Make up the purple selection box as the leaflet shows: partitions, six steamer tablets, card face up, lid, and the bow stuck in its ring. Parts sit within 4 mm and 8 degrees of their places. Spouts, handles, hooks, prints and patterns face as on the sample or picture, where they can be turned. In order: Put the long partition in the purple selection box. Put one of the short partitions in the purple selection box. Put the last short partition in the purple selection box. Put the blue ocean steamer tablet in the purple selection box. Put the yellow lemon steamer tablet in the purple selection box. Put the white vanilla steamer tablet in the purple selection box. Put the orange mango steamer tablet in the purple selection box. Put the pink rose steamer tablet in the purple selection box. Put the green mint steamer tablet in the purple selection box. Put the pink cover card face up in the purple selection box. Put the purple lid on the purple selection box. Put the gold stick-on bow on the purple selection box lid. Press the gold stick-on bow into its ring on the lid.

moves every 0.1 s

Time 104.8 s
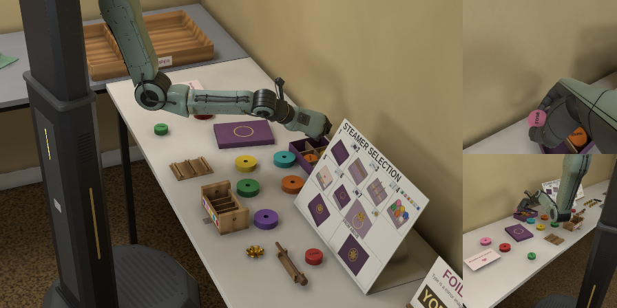C534 R568828775523575562593501464024t519527648i520586649m508553578r486551569e440785763

R507501488500500499500
R502501495
R500500499500500500500
hold
hold
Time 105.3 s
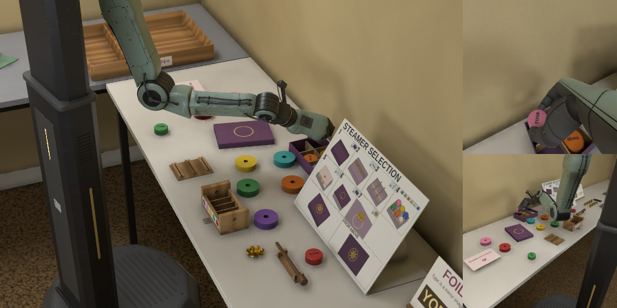C534 R569828773523575562593500464024t519527648i520586649m508553578r486551569e442784762

R500503501
R501507501
R501509500500500499500
R500509500
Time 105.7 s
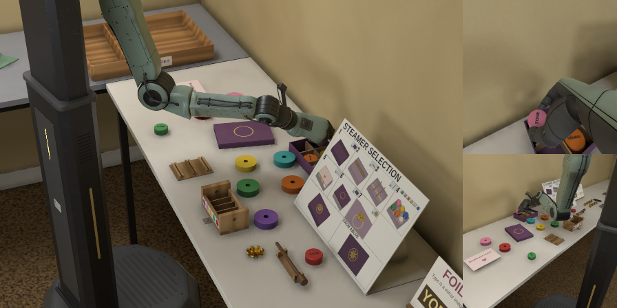C534 R570831774524575562593500464024t519527648i520586649m508553578r486551569e443784762

R500509500
R500507500t500504500i501496500
R500503500t500501500i500499500
Rt500499500i500501500
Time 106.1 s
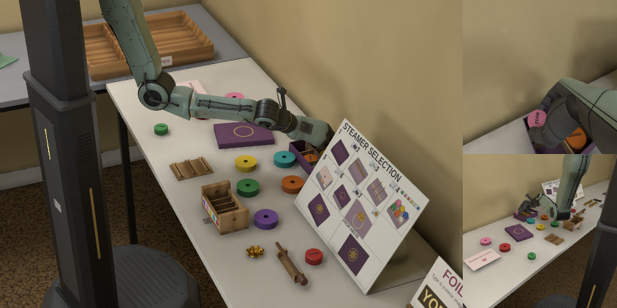C534 R570833774524575562593500464025t519526649i520586650m508553578r486551569e443784762

hold
Rt500499500i500501500
Rt500498500i500501500m500500501r500500501
Rt500496500i500503500m500499506r500499505
